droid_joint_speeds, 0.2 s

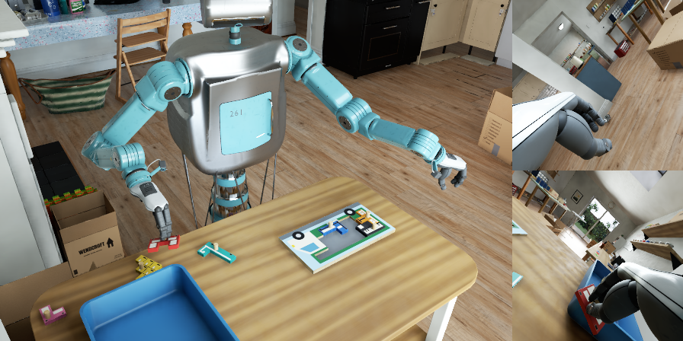R joints -18 41 34 131 46 -60 8, 415 -425 945, 32 0 -95, 95 -1 32, 4, tips 15 37 124, 21 55 125, 5 58 126. L joints 60 15 -16 50 -25 -89 66, 634 449 895, -6 22 -97, -33 -92 -19, 25, tips 15 -27 124, 22 -67 125, 4 -67 126. Torso joints 301. Base. Camera 1288 -710 1706, -71 46 -54, 54 84 0

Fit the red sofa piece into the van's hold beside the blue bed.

[0.50, 0.05, -0.83, 0.28, -0.53, -0.24, 0.43, 1.00, 0.000, 0.000, 0.000, 0.000, 0.000, 0.000, 0.000, 0.000, 0.000, 0.00, 0.00, 0.00, 0.01, 0.00, 0.00, 0.00, 0.74, 0.000, 0.000, 0.000, 0.000, 0.000, 0.000, 0.000, 0.000, 0.000, 0.000, 0.000, 0.000, 0.00]
